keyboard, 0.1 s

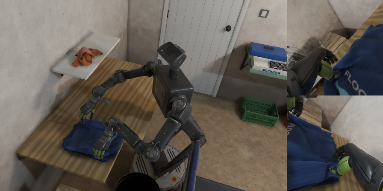R -300 1219 1134, -9 99 -9, -67 -13 -73, 30, tips 15 24 124, 21 69 125, 4 69 125, -13 70 122, -27 72 109. L -186 1250 887, -6 99 -10, 56 12 82, 32, tips 15 -23 124, 21 -70 125, 4 -70 125, -13 -71 122, -28 -73 109. Base. Camera 1327, 5 65 76, 100 -7 0

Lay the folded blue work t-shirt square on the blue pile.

R> d2 w1 L> r4 s1
